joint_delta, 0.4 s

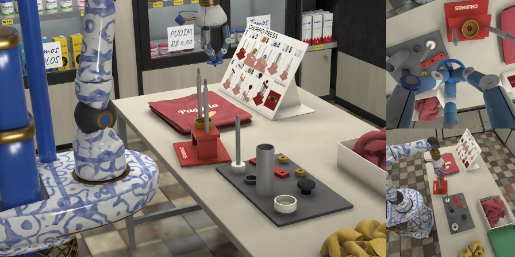R joints -14 3 0 92 -2 82 -28, 446 87 347, 7 -2 -100, 73 68 3, 7, tips 0 -11 146, 11 6 146, -11 6 146. Torso joints 396. Camera -276 -1585 851, 33 87 -37, 93 -37 -4

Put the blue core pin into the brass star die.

R454526542607491366568493t500509495i487493492m513493492
